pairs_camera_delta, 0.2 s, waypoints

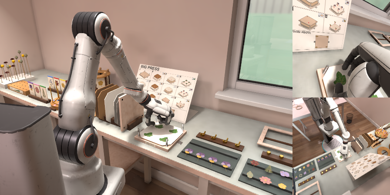R 71 149 1255, 2 85 53, 98 -12 16, 26, tips 23 34 155, 23 100 156, 9 62 105, -14 57 94, -30 56 85. Base. Camera 664, -2 -92 -39

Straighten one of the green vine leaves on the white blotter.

position x=+0 y=+9 z=+3 rotation rx=+0.2 ry=+0.0 rz=-0.1 grip=+1 thumb thumb_x=+0 thumb_y=+0 thumb_z=+0 index index_x=+0 index_y=+0 index_z=+0 middle middle_x=+0 middle_y=+0 middle_z=-1 ring ring_x=+0 ring_y=+0 ring_z=+0 little little_x=+0 little_y=+1 little_z=-1 | base forward=+0 left=-1 turn_left=+0.0
